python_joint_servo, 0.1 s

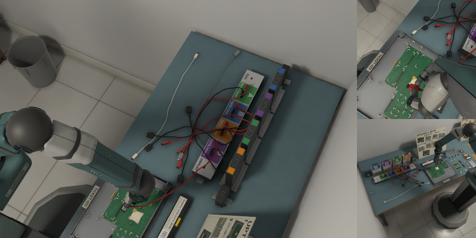R joints 75 49 102 42 -63, 143 -400 135, -63 29 -72, 74 -4 -67, 3, tips 18 33 106, 18 59 107, 6 45 62. Torso joints 768. Base. Camera -48 -778 1431, 38 25 -89, 42 -90 -7
arm.servo_j([1.310, 0.850, 1.777, 0.734, -1.096])
arm.gripper.move(0.003)
arm.move_thumb(0.018, 0.033, 0.106)
arm.move_index(0.018, 0.059, 0.107)
arm.move_middle(0.006, 0.045, 0.062)
torso.move(0.768)
base.move(0.000, 0.000, 0.000)

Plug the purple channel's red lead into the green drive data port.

arm.servo_j([1.301, 0.847, 1.779, 0.723, -1.068])
arm.gripper.move(0.000)
arm.move_thumb(0.018, 0.037, 0.104)
arm.move_index(0.019, 0.054, 0.105)
